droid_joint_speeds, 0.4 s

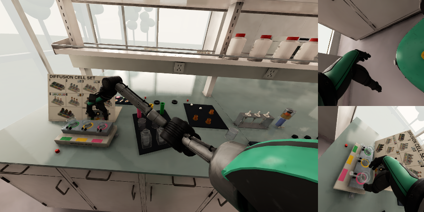R joints 65 9 -34 68 47 -79 -14, 641 -30 984, 1 0 -100, 71 71 1, 56, tips 15 11 124, 24 82 125, 6 83 125, -10 40 67, -21 39 60. L joints -25 9 0 59 3 0 -4, 131 312 419, -13 16 -98, -99 7 14, 96, tips 15 12 123, 21 -106 124, 4 -106 125, -13 -107 122, -28 -104 102. Torso joints 269. Base. Head -32 28. Camera 121 -48 1344, 70 -47 -54, -53 -85 5

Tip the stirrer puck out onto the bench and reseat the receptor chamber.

[-0.09, 0.00, -0.02, -0.03, -0.02, 0.11, -0.04, 0.42, 0.000, 0.000, 0.000, 0.000, 0.000, 0.000, 0.000, 0.000, 0.000, 0.000, 0.000, 0.000, 0.000, 0.000, 0.000, 0.00, 0.00, 0.00, 0.00, 0.00, 0.00, 0.00, 0.00, 0.000, 0.000, 0.000, 0.000, 0.000, 0.000, 0.000, 0.000, 0.000, 0.000, 0.000, 0.000, 0.000, 0.000, 0.000, 0.000, 0.000, 0.000, 0.000, 0.00, 0.00]
